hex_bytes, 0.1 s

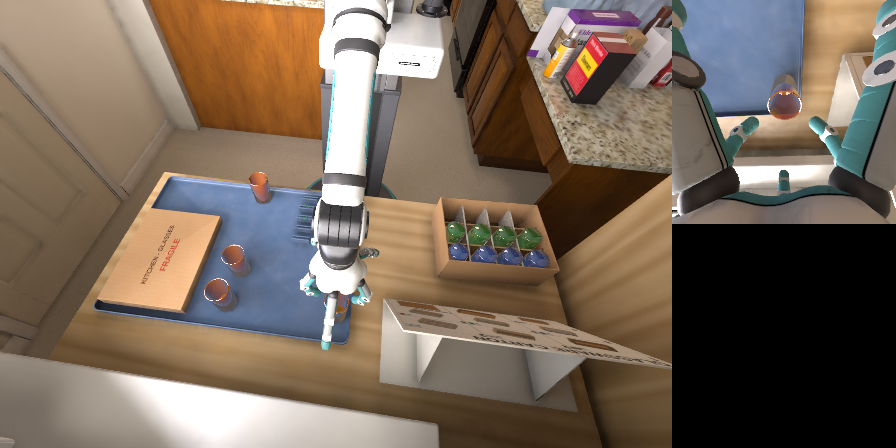R 13 616 250, 0 100 0, 43 0 -90, 158, tips 0 -118 127, 111 -36 129, 25 35 147, -69 95 129, -41 -13 146. Base. Camera 1552, 1 83 56, 100 -2 0

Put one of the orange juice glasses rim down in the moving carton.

800803846800800800000800800800800800800800800800800800800800800800800800800
